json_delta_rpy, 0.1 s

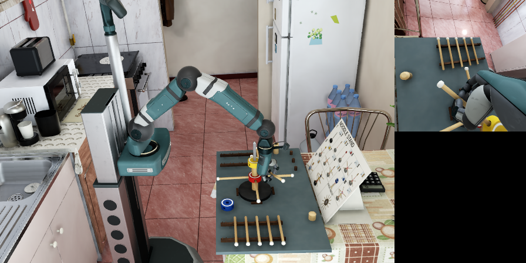R 626 -83 169, 46 39 -80, -61 -51 -60, 0, tips 18 37 106, 19 54 108, 7 45 63. Base. Camera 531 -1474 1192, -13 86 -50, 99 11 -8

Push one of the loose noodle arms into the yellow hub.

{"arm": {"position": {"x": -6.5, "y": -3.8, "z": -0.2}, "rotation": {"roll": 0.0, "pitch": -0.1, "yaw": -5.2}}}
